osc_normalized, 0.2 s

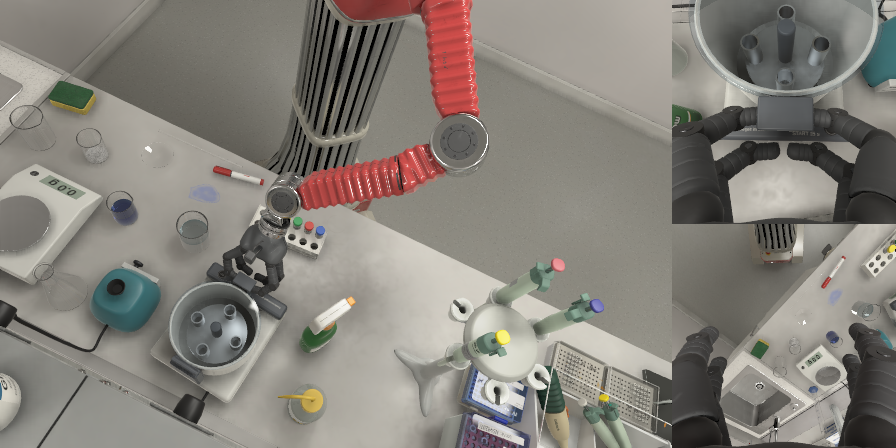R 468 58 480, 0 0 -100, 0 100 0, 126, tips 18 -74 147, 18 74 147, -18 74 147, -18 -74 147. L 462 588 118, 44 36 -82, 64 -77 0, 27, tips 18 22 130, 18 -21 130, -18 -11 126, -18 11 126. Camera 555 894 1100, -30 -35 -89, -92 35 17

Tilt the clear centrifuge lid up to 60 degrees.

[0.002, 0.000, -0.001, 0.000, 0.000, 0.000, -1.00, 0.000, 0.000, 0.000, 0.000, 0.000, 0.000, 0.000, 0.000, 0.000, 0.000, 0.000, 0.000, -0.008, -0.009, 0.116, 0.000, 0.000, 0.000, 0.89, 0.000, 0.012, 0.008, 0.000, -0.033, 0.032, 0.000, -0.027, 0.027, 0.000, 0.027, 0.027]
